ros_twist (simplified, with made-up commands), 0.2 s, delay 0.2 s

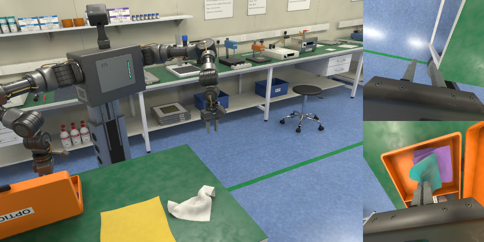R 332 -498 109, 0 0 -100, 92 -38 0, 4. L 574 256 132, 0 0 -100, -37 -93 0, 35. Base. Camera 1355 -670 777, -67 61 -43, 69 72 -6

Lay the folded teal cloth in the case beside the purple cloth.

right_twist: {linear: {x: -0.058, y: 0.023, z: -0.070}, angular: {x: 0.00, y: 0.00, z: 0.00}}
right_gripper: {position: 0.000}
left_twist: {linear: {x: 0.000, y: 0.000, z: 0.000}, angular: {x: 0.00, y: 0.00, z: 0.00}}
left_gripper: {position: 0.035}
cmd_vel: {linear: {x: 0.000, y: 0.000}, angular: {z: 0.00}}
